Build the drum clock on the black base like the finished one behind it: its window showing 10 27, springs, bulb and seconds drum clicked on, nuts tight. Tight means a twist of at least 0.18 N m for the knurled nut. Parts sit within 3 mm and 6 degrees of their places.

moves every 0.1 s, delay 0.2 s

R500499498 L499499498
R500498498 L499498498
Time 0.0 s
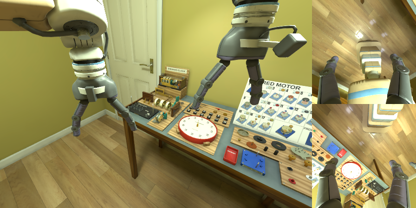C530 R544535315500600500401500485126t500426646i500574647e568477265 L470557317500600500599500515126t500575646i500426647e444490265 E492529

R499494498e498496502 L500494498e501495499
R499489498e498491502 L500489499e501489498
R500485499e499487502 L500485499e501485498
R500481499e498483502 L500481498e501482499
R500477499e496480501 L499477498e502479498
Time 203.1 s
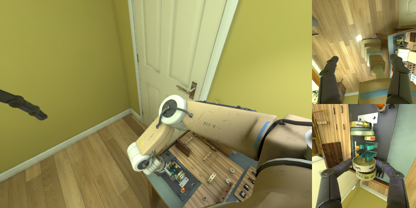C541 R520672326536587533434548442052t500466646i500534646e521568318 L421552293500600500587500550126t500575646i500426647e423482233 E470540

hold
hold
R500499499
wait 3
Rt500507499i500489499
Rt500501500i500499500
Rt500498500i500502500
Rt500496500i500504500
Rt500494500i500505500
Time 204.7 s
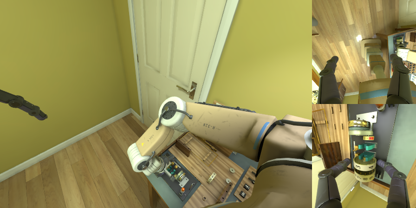C541 R519672326536588533434548442066t500458646i500541647e521568318 L421552293500600500587500550126t500575646i500426647e423482233 E470540

R499492497
hold
hold
hold
R497502497499499500500
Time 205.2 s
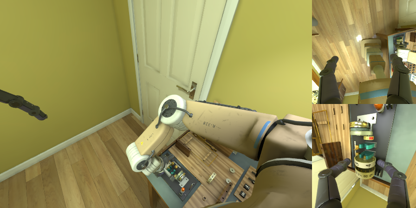C541 R519670325536588533434548442066t500458646i500541647e521567319 L421552293500600500587500550126t500575646i500426647e423482233 E470540

R494505494498498501500
R494500493497498503500
R494493493495499505500
R492490492494500506500
R492491491495500506500
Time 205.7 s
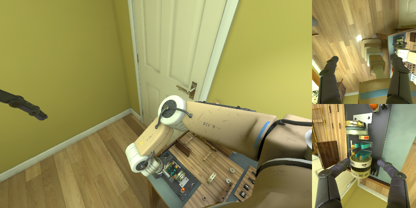C541 R516670323532590529434543439067t500457646i500541647e522566320 L421552293500600500587500550126t500575646i500426647e423482233 E470540

R492493491495500506500
R492495491494500506500t500502500
R493497492494500506500
R493499492495500506500
R496500494
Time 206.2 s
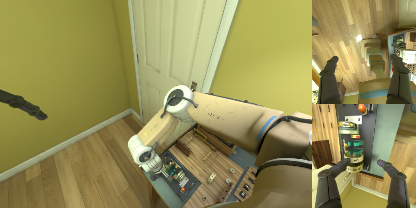C541 R511667318521596519430528435068t500457646i500541647e526562325 L421552293500600500587500550126t500575646i500426647e423482233 E470540

R498499496t500504501
R499497498t500504501
R500494498t500503501
R505494502502500498500t500501500
R510497508504500495500t500499499
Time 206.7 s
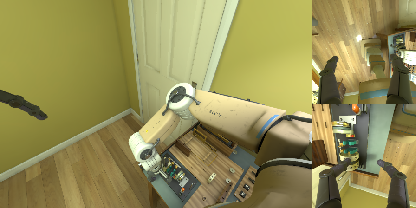C541 R509666317519597518429526434064t500460647i500541647e527561325 L421552293500600500587500550126t500575646i500426647e423482233 E470540

R513500510506500493500
R512503509506500494500t500498500
R507506505504500496500t500499500
R502507500501500499500
R497503495498500502500
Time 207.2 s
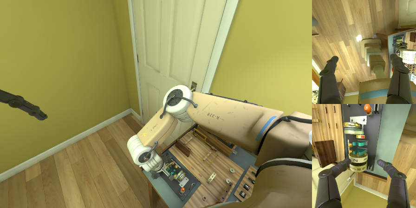C541 R514667321528593525432538437066t500458646i500541647e524563323 L421552293500600500587500550126t500575646i500426647e423482233 E470540

R494498492496500505500
R492496491495500506500
R491497491495500506500t500502500
R492499491494501506500t500502500
R492501492494500506500t500503500
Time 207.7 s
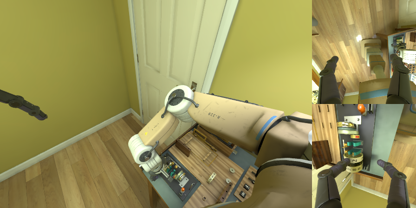C541 R511668318521596520430529435069t500456646i500541647e526562325 L421552293500600500587500550126t500575646i500426647e423482233 E470540

R493504492494500507500t500505501e516506507
R495507493494500507500t500506501e518509507
Re512505505
R500499498t500499500
R498495497t500498500
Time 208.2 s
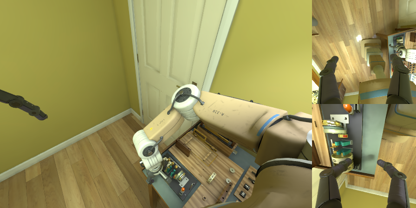C541 R507669314512599511428517433062t500462646i500541647e532564327 L421552293500600500587500550126t500575646i500426647e423482233 E470540

R496494495t500497500
R497495495
Rt500498500
hold
hold
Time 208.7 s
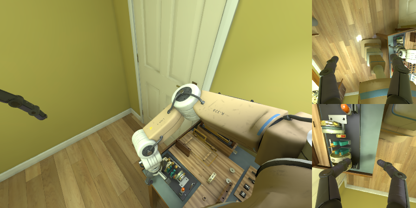C541 R506668313512599511428516433066t500459646i500541647e531563327 L421552293500600500587500550126t500575646i500426647e423482233 E470540

R503502502
R505504505
R505501504501500499500
R504497503502500498500
R504496503503500497500
R504497503503500497500t500496500
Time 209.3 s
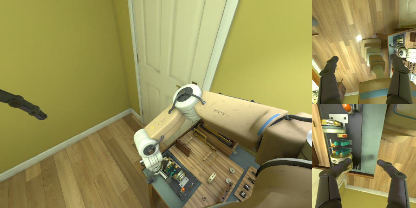C541 R507669315513598512428517433064t500461646i500541647e532564327 L421552293500600500587500550126t500575646i500426647e423482233 E470540

R504498502
R502498500t500494500
R500496498
R499493497t500494500
R499494497t500498500
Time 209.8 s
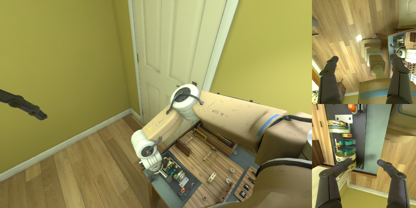C541 R508667316516598515428522434067t500458646i500541647e530563327 L421552293500600500587500550126t500575646i500426647e423482234 E470540

Rt500501500
Rt500502500
Rt500502500
hold
hold
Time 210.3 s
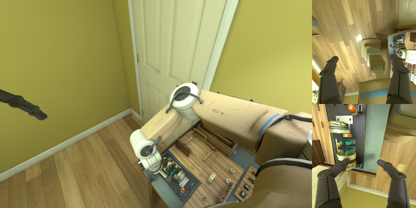C541 R508666315516598515428522434067t500457646i500541647e530562327 L421552293500600500587500550126t500575646i500426647e423482233 E470540

R502489499
R506481498t500498500i500502500
R517482498500501500500
R532487499
R545492499499501501500
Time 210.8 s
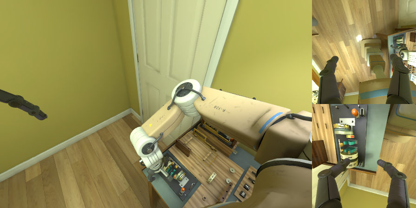C541 R513660315516598515428521434070t500456646i500543647e533559329 L421552293500600500587500550126t500575646i500426647e423482233 E470540

R555494498e544494516
R560493497e548493514
R561493497499501500500e554493511
R559494497499501500500e560496506
R559494497499501500500e573501498
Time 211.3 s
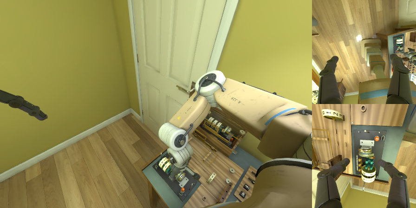C541 R539657315514598513427519435070t500456646i500543647e557556337 L421552293500600500587500550126t500575646i500426647e423482233 E470540

R560494497499501500500e585502488
R557495497500501501500e586500476
R548504497e572501470
R538513498500501500500
R523519499
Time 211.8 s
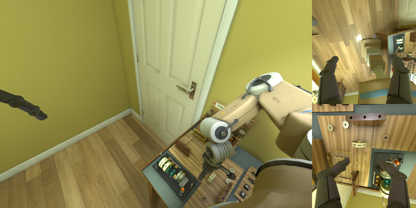C541 R570657314513599511425517436070t500456646i500543647e597557329 L421552293500600500587500550126t500575646i500426647e422482233 E470540

R509521499
R502513500
hold
hold
hold
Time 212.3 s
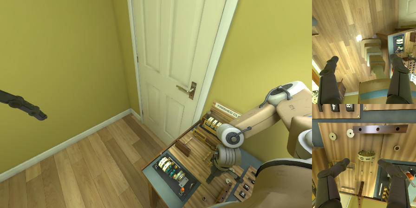C541 R575665314513599511425517436070t500456646i500543647e605559323 L421552293500600500587500550126t500575646i500426647e422482233 E470540

hold
hold
R498499498
hold
hold
R499498499
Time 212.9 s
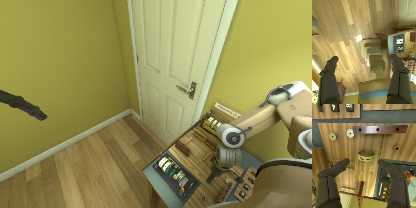C541 R575665314513599511425517436070t500456646i500543647e604559324 L421552293500600500587500550126t500575646i500426647e422482234 E470540

hold
R500500499
R500509499500499500500
R500519498
R501525498500499500500e495517497
R501523499e497517495
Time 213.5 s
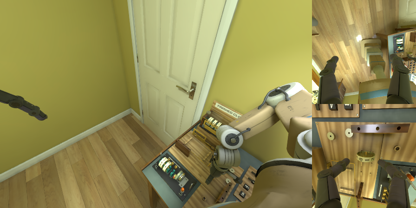C541 R575669314513599511426517435070t500456646i500543647e603561324 L421552293500600500587500550126t500575646i500426647e422482234 E470540

R500514499501499500500e498511497
Re498503500
hold
Rt500505500i500495500
hold
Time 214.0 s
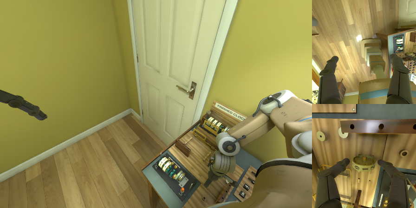C541 R575676314513598512427518434070t500456646i500543647e602566323 L421552293500600500587500550126t500575646i500426647e422482233 E470540

Rt500505500i500495500
Rt500505500i500495500
Rt500505500i500495500
Rt500505500i500495500
Rt500500501i500499500
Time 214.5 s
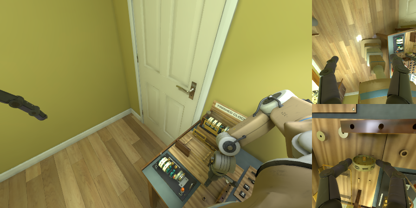C541 R575676314513598512426518435056t500463646i500536647e602566323 L421552293500600500587500550126t500575646i500426647e422482234 E470540

Rt500505500i500492499
Rt500510498i500484497
Rt500514496i500479495
Rt500514497
Rt500515497i500479495
hold
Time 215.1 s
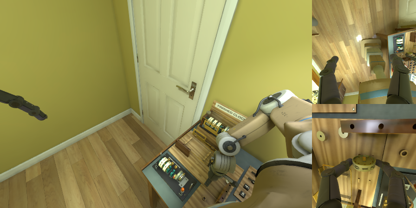C541 R575676314513598512426518435052t500465646i500534646e602566323 L421552293500600500587500550126t500575646i500426647e422482234 E470540

hold
R500487499
R498475499
R490466499502501500500
R480462500504501499500
R465468502508500498500
R453479504511501497500e405512534
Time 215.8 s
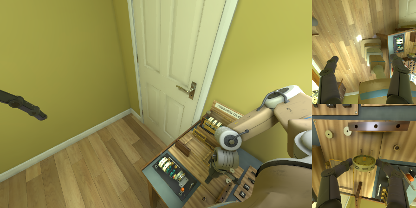C541 R570663314513598514426519436052t500466646i500534646e601562325 L421552293500600500587500550126t500575646i500426647e422482234 E470540

R446486505512501497500e378505527
R446488506513501497500e371491511
R448489505514501497500e379484489
R446488505515501497500e393481472
R448494504514501498500e416484464
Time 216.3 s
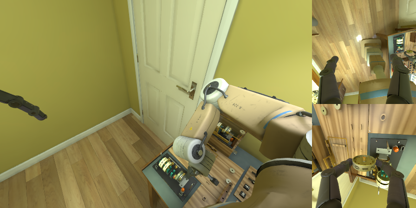C541 R542654318517591537426537443052t500466646i500534646e544561333 L421552293500600500587500550126t500575646i500426647e423482233 E470540

R455504502511501498500e439492463
R470514501507500499500e465503472
R484521501504500500500e485513483
R495519500e497514492
R500509500
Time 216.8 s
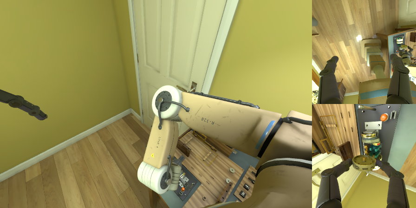C541 R525659320520584550427547451052t500466646i500534646e516560317 L421552293500600500587500550126t500575646i500426647e423482234 E470540

hold
hold
hold
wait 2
R502499499
hold
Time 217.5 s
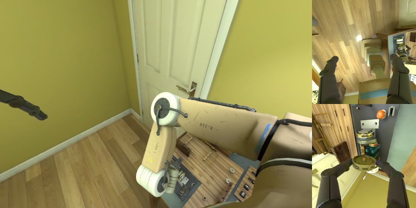C541 R524662320519584550427547451052t500466646i500534646e515562316 L421552293500600500587500550126t500575646i500426647e423482234 E470540

hold
hold
R501500498
R501501498
R501502498
R501503497
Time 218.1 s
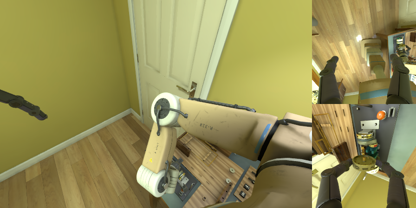C541 R525662320519584550427547451052t500466646i500534646e516562316 L421552293500600500587500550126t500575646i500426647e423482234 E470540

R502504497
R502504498
R501504499499500498500
R499503501495500495500
R498502502491500492500
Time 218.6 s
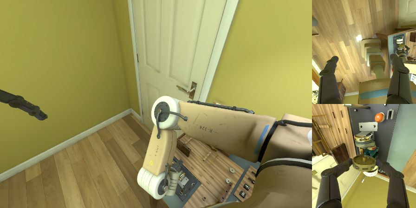C541 R525665319520584550427547450052t500466646i500534646e516565315 L421552293500600500587500550126t500575646i500426647e423482234 E470540

R497502503489500491500e512496512
R497502504489500491500
R497502504490500492500
R498503502494500495500
R499504499
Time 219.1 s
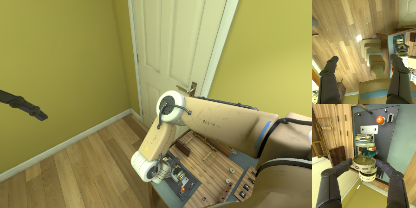C541 R524667321534587534435548442052t500466646i500534646e519563319 L421552293500600500587500550126t500575646i500426647e423482233 E470540

R501504498
R501504499
R501505500
R501505499e504508500
R501504499
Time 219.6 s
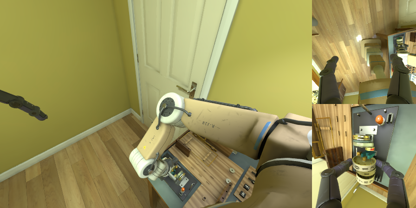C541 R523670321536588533436548441052t500466646i500534646e519565318 L421552293500600500587500550126t500575646i500426647e423482234 E470540

R501504499
hold
R500500499
hold
hold
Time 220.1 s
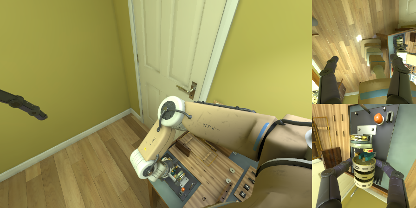C541 R523672321536588533436548441053t500465646i500535646e520567318 L421552293500600500587500550126t500575646i500426647e423482234 E470540

Rt500512497i500482496
Rt500505499i500492499
Rt500499500i500501500
Rt500497500i500503500
Rt500496500i500504500
Rt500494500i500506500
Rt500496500
Ri500503500
hold
R500496498
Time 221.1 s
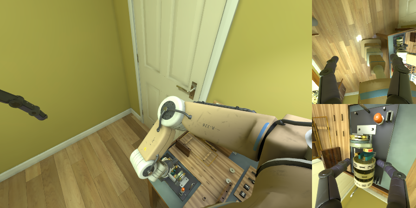C541 R523672321536588533436548441066t500458646i500541647e520567318 L421552293500600500587500550126t500575646i500426647e423482234 E470540

R499492497
R499493498
hold
hold
R494492493496500504500
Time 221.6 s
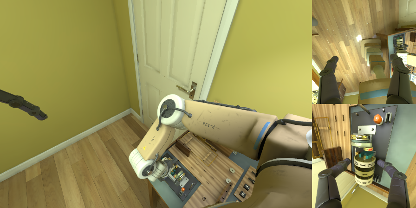C541 R523670321536588533436548441066t500458646i500541647e520566318 L421552293500600500587500550126t500575646i500426647e423482234 E470540

R487486486492500509500
R484486484491500510500
R485491485492500509500
R491499491
R498506498e507508502
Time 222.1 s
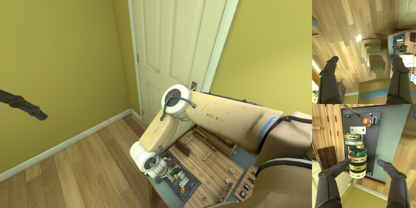C541 R516666314523595521430531436066t500458646i500541647e524560324 L421552293500600500587500550126t500575646i500426647e423482234 E470540

R504506502501500498500e505512499
R507503505503500496500e501510497
R508503506504500496500
R508505505505500496500
R508506505505500495500
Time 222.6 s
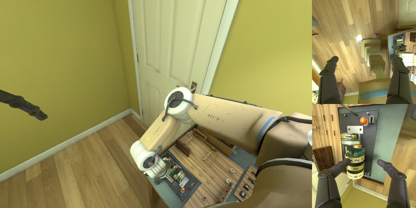C541 R518668316527593524432536437067t500457646i500541647e525565323 L421552293500600500587500550126t500575646i500426647e423482234 E470540

R508506505505500495500
R507507505505500495500t500502501
R506507505504500496500
R504504502502500498500
R503500500501500499500t500502500
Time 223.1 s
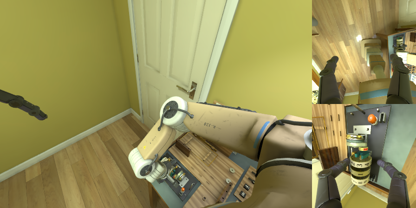C541 R522672319535588532435547440067t500457646i500541647e522570318 L421552293500600500587500550126t500575646i500426647e423482234 E470540

R504496501t500502500
R504493502500500501500
R497487497497500504500
R489482489493500508500t500499499
R485484484491500509500
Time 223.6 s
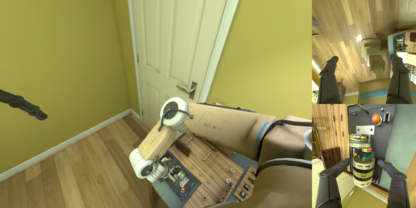C541 R522670320533589531434546440065t500459647i500541647e523568320 L421552293500600500587500550126t500575646i500426647e423482234 E470540

R484489484492500509500
R489498490495500506500
R497505497
R504506502501500498500
R507503504503501496500
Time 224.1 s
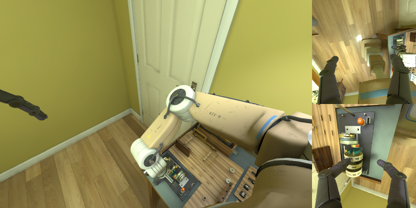C541 R516668314523595521430531436067t500458646i500541647e527564325 L421552293500600500587500550126t500575646i500426647e423482234 E470540

R508503505504500495500
R509505506505500495500t500501501
R508506505505500496500
R508506505504500496500t500502501
R507507505504500495500t500503500
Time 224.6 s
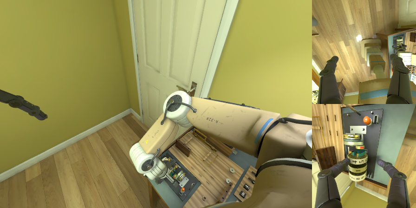C541 R519670317530591528433541438069t500456646i500541647e524567321 L421552293500600500587500550126t500575646i500426647e423482234 E470540

R506508504504500495500t500503500
R504504502503500497500
R503500500
R503496502t500503499
R505494503
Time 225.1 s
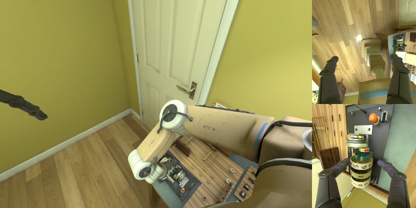C541 R522673320536587533436549441067t500458647i500541647e522571317 L421552293500600500587500550126t500575646i500426647e423482234 E470540

R504495502t500501500e500494503
Rt500498500
hold
hold
R498501498
